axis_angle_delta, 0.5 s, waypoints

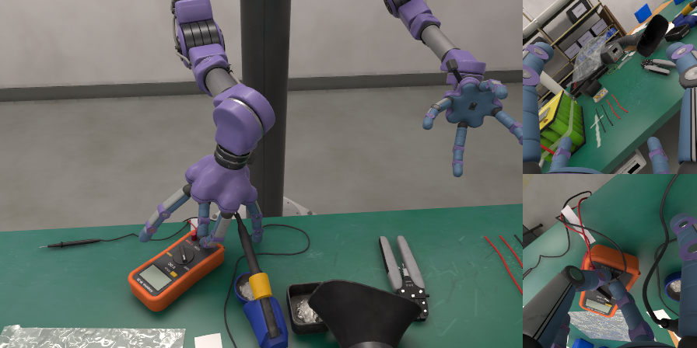R 684 -308 61, 2 -32 -95, 100 6 0, 2, tips 0 -11 178, 115 0 178, 0 11 178, -115 0 178. L 626 316 156, 89 -46 -7, -45 -88 13, 195, tips 0 110 179, 110 0 179, 0 -110 179, -110 0 179. Camera 1329 -363 723, -76 20 -62, 25 97 0

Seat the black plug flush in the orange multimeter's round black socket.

right position: 0.1 -0.1 0.0; gripper: 0.0; thumb: 0.0 1.2 -0.7; index: 0.0 0.0 0.0; middle: 0.0 -1.7 -1.0; ring: 0.0 0.0 -0.1
left position: 0.0 0.0 0.0
